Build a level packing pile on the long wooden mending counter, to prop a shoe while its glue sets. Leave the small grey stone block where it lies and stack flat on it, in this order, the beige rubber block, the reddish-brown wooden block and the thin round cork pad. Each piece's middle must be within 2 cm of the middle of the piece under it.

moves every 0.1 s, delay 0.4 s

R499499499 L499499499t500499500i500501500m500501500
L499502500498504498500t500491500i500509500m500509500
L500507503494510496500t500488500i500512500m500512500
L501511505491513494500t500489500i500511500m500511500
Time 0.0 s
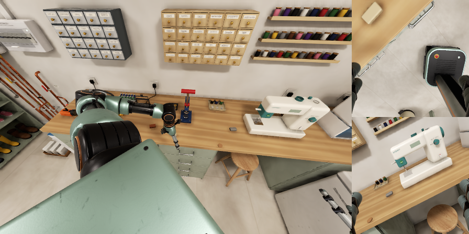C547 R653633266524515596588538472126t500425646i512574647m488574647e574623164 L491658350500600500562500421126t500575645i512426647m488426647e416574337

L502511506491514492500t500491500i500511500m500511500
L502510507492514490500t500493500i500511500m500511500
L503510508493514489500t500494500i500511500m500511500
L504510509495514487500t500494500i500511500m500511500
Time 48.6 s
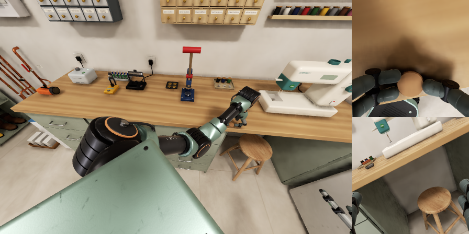C547 R653634266524515596588538472126t500425646i512574647m488574647e573623164 L584635363506599512593499463025t500523630i512481631m488479630e519603311

L517466518509511493500
L517482520509514494500
L516493520509516495500
L515498520510517495500
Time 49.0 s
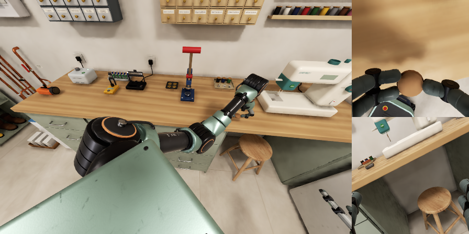C547 R653634266524515596588538472126t500425646i512574647m488574647e573623164 L590616368516597520590494458025t500523630i512481631m488479630e523596315

L515502519511517496500
L515502519511517496500
L514500519511516496500
L513500520512515496500
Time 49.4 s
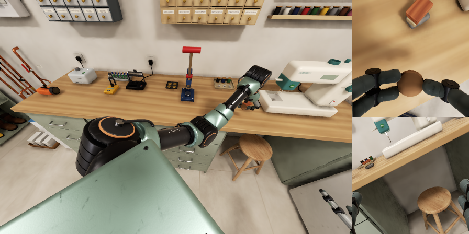C547 R653634266524515596588538472126t500425646i512574647m488574647e573623164 L598612376528592528578495438025t500523630i512481631m488479631e523593317

L512499519512515497500
L512500518512514497500
L510505516511512497500
L507510513510510498500
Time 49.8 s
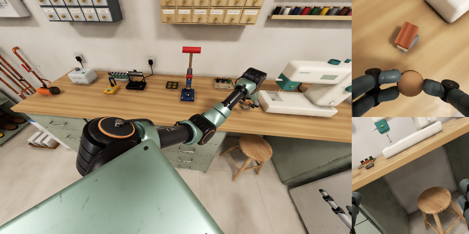C547 R652634266524515596588538472126t500425646i512574647m488574647e573623164 L605613385540585534562502421025t500523630i512481631m488479631e522592320

L503508507506506499500
L500502502
hold
hold
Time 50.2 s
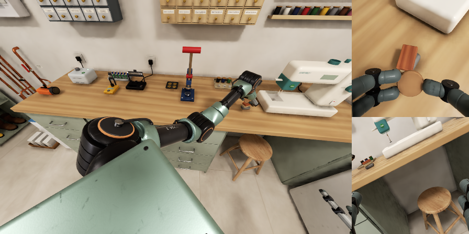C547 R652634266524515596588538472126t500425646i512574647m488574647e573623164 L610615392549578539547514413025t500523630i512481631m488479631e521592322

hold
hold
L507500506500500499500
L515501512t500497499i500504498m500503498
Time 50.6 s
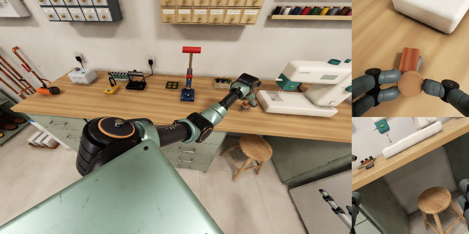C547 R652634266524515596588538472126t500425646i512574647m488574647e573623164 L610616393550577539545516412025t500523630i512481631m488479631e521592322

L518502515
L515505513
L509509508
L503511503
L499511500
